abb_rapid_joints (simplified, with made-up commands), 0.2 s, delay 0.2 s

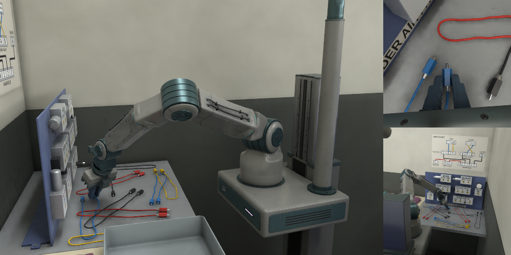R joints -27 63 -58 103 66 26 0, 614 -211 27, 24 -44 -87, -87 -49 0, 14. Torso joints 520. Base. Camera 648 1034 555, -30 -92 -23, -95 31 -1
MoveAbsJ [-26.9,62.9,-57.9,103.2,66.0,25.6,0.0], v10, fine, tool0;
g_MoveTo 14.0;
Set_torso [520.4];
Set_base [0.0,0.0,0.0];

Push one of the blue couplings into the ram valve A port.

MoveAbsJ [-28.2,62.1,-59.0,103.9,65.0,26.3,0.9], v30, fine, tool0;
g_MoveTo 0.3;
